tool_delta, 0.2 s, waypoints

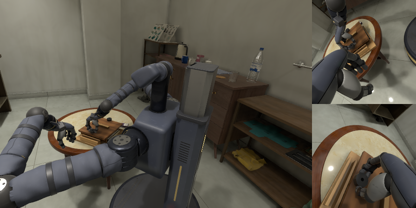R -359 648 952, 1 100 -1, -92 1 39, 27, tips 16 26 124, 23 69 125, 6 66 124, -10 43 56, -22 42 51. L -388 552 688, 0 100 0, -36 0 -93, 36, tips 15 -21 124, 21 -72 126, 4 -72 126, -12 -73 122, -28 -75 109. Base. Camera 1199, 4 41 91, 100 -9 0

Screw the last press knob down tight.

R502500500500499552486t504518495i499491498m501495498r500499500l500500500 L500500500500500500501t500500500i500499500r500501500l500500500 B500500500
